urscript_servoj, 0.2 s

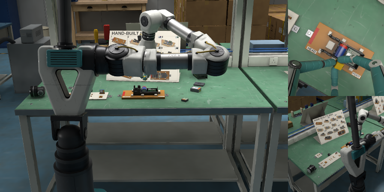R joints 129 95 -86 139 -72 97 -46, 345 -288 911, 20 14 -97, 5 -99 -13, 9, tips 0 -7 197, 12 4 199, -13 4 199. Torso joints 178. Base. Camera -1201 -416 1398, 93 8 -35, 8 -100 -2
servoj([2.2578, 1.6632, -1.5095, 2.4214, -1.2620, 1.6931, -0.8008])
rq_move(241)
set_thumb([0.000, -0.007, 0.197])
set_index([0.012, 0.004, 0.199])
set_middle([-0.013, 0.004, 0.199])
set_torso([0.178])
set_base([0.000, 0.000, 0.0000])

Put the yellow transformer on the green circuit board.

servoj([2.2582, 2.0309, -1.5647, 2.3696, -1.2096, 1.5263, -1.0025])
rq_move(255)
set_thumb([0.000, -0.008, 0.198])
set_index([0.003, 0.002, 0.196])
set_middle([-0.004, 0.002, 0.196])
set_base([0.000, 0.000, 0.0001])
